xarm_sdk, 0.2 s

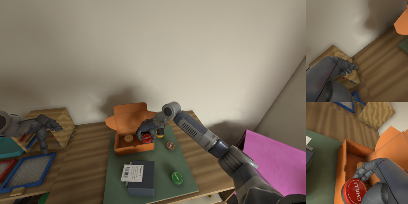R 543 -66 114, -1 0 -100, 42 91 0, 48, tips 15 16 124, 23 78 125, 6 79 125, -10 42 57, -22 41 52. L 517 328 239, 0 0 -100, -100 0 0, 96, tips 15 12 123, 21 -106 124, 4 -106 125, -13 -107 122, -28 -104 102. Base. Camera 121 -16 644, 81 -16 -56, -19 -98 0
right.set_servo_cartesian([543.2, -66.5, 113.8, -179.8, -0.2, 154.9])
right.set_gripper_position(423)
right.move_thumb(14.6, 15.6, 124.3)
right.move_index(23.3, 78.1, 125.2)
right.move_middle(5.8, 78.7, 125.3)
right.move_ring(-10.4, 41.6, 56.7)
right.move_little(-21.7, 41.3, 51.6)
left.set_servo_cartesian([516.7, 327.9, 238.8, 179.9, -0.1, -90.0])
left.set_gripper_position(850)
left.move_thumb(15.1, 12.0, 123.1)
left.move_index(21.1, -105.7, 124.2)
left.move_middle(4.0, -106.2, 125.3)
left.move_ring(-12.5, -106.9, 121.5)
left.move_little(-28.1, -104.4, 102.2)
base.move(0.0, 0.0, 0.0)

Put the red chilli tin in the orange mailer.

right.set_servo_cartesian([576.1, -43.2, 112.9, -179.8, 0.2, 155.9])
right.set_gripper_position(295)
right.move_thumb(15.2, 29.6, 122.4)
right.move_index(22.7, 70.1, 124.3)
right.move_middle(5.6, 71.7, 124.0)
right.move_ring(-10.3, 42.5, 55.8)
right.move_little(-21.5, 41.8, 51.0)
left.set_servo_cartesian([516.8, 327.9, 238.9, 179.8, -0.1, -90.0])
base.move(0.0, -0.1, 0.0)
